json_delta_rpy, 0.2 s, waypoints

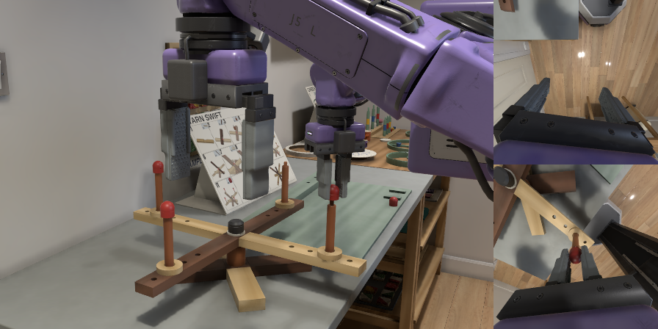R 271 59 218, 0 0 -100, -71 -71 0, 23. L 261 500 354, 0 0 -100, -98 21 0, 94. Base. Camera 7 935 490, 43 -87 -24, -89 -45 0

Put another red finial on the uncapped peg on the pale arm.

{"right": {"position": {"x": 1.0, "y": 0.4, "z": -12.1}, "rotation": {"roll": 0.0, "pitch": -0.1, "yaw": 0.0}, "grip": 0.00}, "left": {"position": {"x": -0.2, "y": 0.2, "z": -0.2}}, "base": {"forward": -0.2, "left": 0.0, "turn_left": 0.0}}
